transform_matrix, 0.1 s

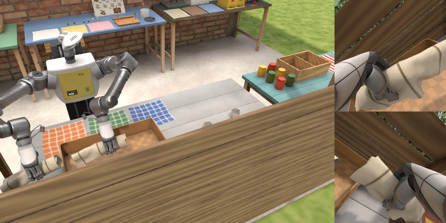R 794 -294 199, 0 0 -100, 100 1 0, 51, tips 13 15 134, 25 83 135, 10 80 142, -12 85 132. L 781 40 198, 0 1 -100, -100 0 0, 54, tips 11 -5 134, 25 -76 136, 7 -76 136, -11 -77 132. Base. Camera 1759 -70 1188, -71 33 -62, 42 91 0
right matrix: -0.009 1.000 -0.003 0.794 1.000 0.009 -0.002 -0.294 -0.002 -0.003 -1.000 0.199; gripper: 0.051; thumb: 0.013 0.015 0.134; index: 0.025 0.083 0.135; middle: 0.010 0.080 0.142; ring: -0.012 0.085 0.132
left matrix: 0.005 -1.000 -0.002 0.781 -1.000 -0.005 0.005 0.040 -0.005 0.002 -1.000 0.198; gripper: 0.054; thumb: 0.011 -0.005 0.134; index: 0.025 -0.076 0.136; middle: 0.007 -0.076 0.136; ring: -0.011 -0.077 0.132
base: 0.000 0.000 0.000

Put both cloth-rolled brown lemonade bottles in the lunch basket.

right matrix: -0.009 1.000 -0.003 0.794 1.000 0.009 -0.004 -0.294 -0.004 -0.003 -1.000 0.201; gripper: 0.036; thumb: 0.018 0.059 0.121; index: 0.024 0.073 0.134; middle: 0.006 0.044 0.129; ring: -0.012 0.080 0.131
left matrix: 0.005 -1.000 -0.003 0.783 -1.000 -0.005 0.005 0.038 -0.005 0.003 -1.000 0.193; gripper: 0.040; thumb: 0.015 -0.047 0.127; index: 0.023 -0.053 0.129; middle: 0.006 -0.061 0.131; ring: -0.012 -0.070 0.130
